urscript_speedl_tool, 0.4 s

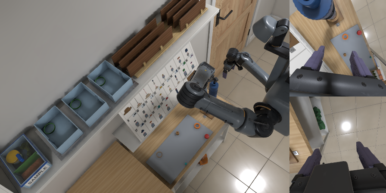R 385 1571 1102, 0 100 0, 68 0 73, 94. L 136 1356 790, 0 100 0, 11 0 -99, 66. Base. Camera 1694, -14 85 51, 99 16 0

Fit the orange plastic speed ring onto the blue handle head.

speedl(in_tool([0.000, 0.000, 0.000, 0.00, 0.00, 0.00]), a=5) # right
rq_move(0) # right
speedl(in_tool([-0.090, 0.109, 0.176, 0.00, 0.00, -0.62]), a=5) # left
rq_move(75) # left
set_base([0.000, 0.000, 0.000])
